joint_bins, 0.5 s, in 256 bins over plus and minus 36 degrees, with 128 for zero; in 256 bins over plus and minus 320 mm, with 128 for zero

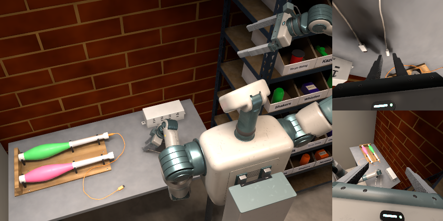R joints 14 132 55 122 -32 53 11, 315 -111 869, 58 59 -56, 77 -62 16, 128. L joints 13 -7 -10 93 -35 -92 62, 605 241 36, 31 46 -83, -84 55 0, 35. Torso joints 924. Base. Camera -588 459 1600, 66 -19 -73, -30 -95 -2

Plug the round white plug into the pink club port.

128 128 128 128 128 128 128 255 126 129 129 121 129 137 132 44 128 128 128 128
